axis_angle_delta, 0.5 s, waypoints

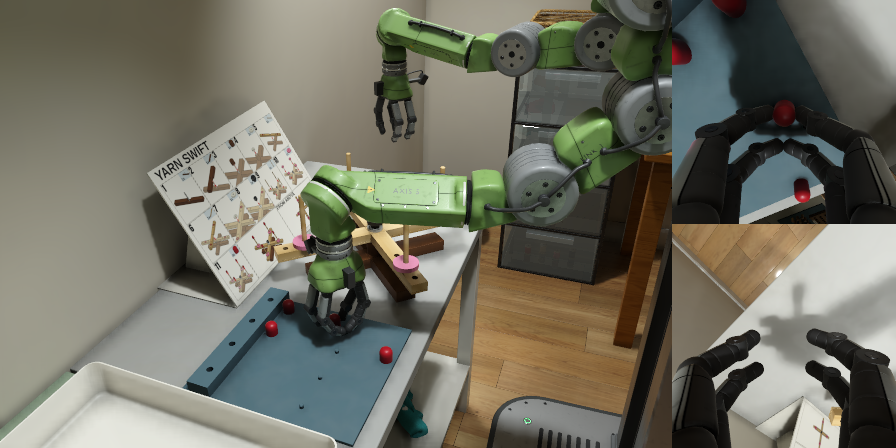R 557 -333 145, 0 0 -100, -72 70 0, 45, tips 19 -30 147, 18 30 147, -18 30 146, -18 -30 146. L 474 285 29, 0 0 -100, -60 -80 0, 17, tips 19 16 146, 18 -17 146, -18 -7 144, -18 7 144. Base. Camera 143 1050 703, 34 -80 -49, -93 -36 -5

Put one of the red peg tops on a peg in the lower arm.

right position: 0.0 0.0 0.0; rotation: 1.00 0.02 0.00 0.1; gripper: 4.5; index: 0.0 0.0 0.0; middle: 0.0 0.0 0.0; ring: 0.0 -0.1 0.0
left position: 5.1 -16.5 10.4; rotation: 0.01 -0.01 -1.00 17.9; gripper: 0.2; thumb: 0.0 -0.8 -0.3; index: 0.0 1.1 -0.3; middle: 0.0 0.1 0.0; ring: 0.0 -0.1 0.0
base: 0.0 0.0 0.0
